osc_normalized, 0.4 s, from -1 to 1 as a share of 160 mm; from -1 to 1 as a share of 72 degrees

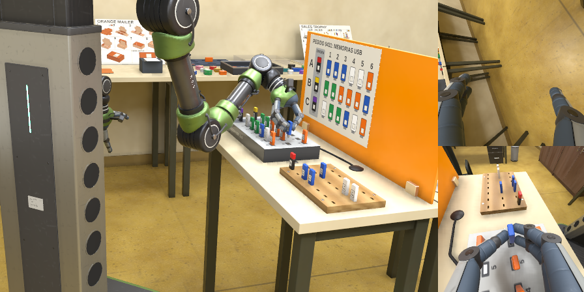R 402 -480 860, -68 -38 -62, -55 83 10, 5, tips 0 -11 145, 12 11 146, -12 12 146. L 510 221 700, 72 0 -69, -69 0 -72, 126, tips 0 75 145, 12 -74 147, -12 -74 147. Base. Camera -1029 -807 1263, 89 34 -31, 38 -93 5

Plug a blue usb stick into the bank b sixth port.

[-0.001, 0.001, -0.019, 0.000, 0.000, 0.000, 1.00, 0.000, 0.000, 0.000, 0.000, 0.000, 0.000, 0.000, 0.000, 0.000, 0.000, 0.000, 0.000, 0.000, 0.000, 0.000, -1.00, 0.000, 0.000, 0.000, 0.000, 0.000, 0.000, 0.000, 0.000, 0.000, 0.000, 0.000, 0.000]
